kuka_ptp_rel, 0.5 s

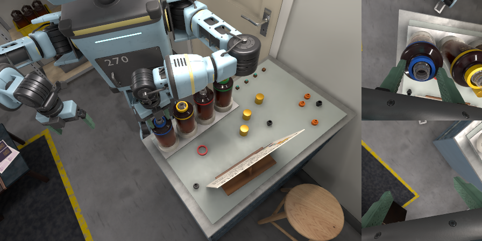R joints 124 47 -99 118 -72 90 -110, 379 -197 287, 0 0 -100, 0 100 0, 110. L joints 105 30 -89 117 95 -91 111, 363 87 212, 0 0 -100, -41 91 0, 56. Torso joints 506. Base. Camera 811 207 910, -53 -5 -85, 13 98 -14

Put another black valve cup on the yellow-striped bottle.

R: PTP_REL {A1 0.03, A2 -0.18, A3 0.02, A4 -0.02, A5 0.03, A6 0.01, A7 0.15}
L: PTP_REL {A1 2.65, A2 3.94, A3 3.10, A4 1.51, A5 4.09, A6 -3.07, A7 -1.96}
L: GRIP(33.2)
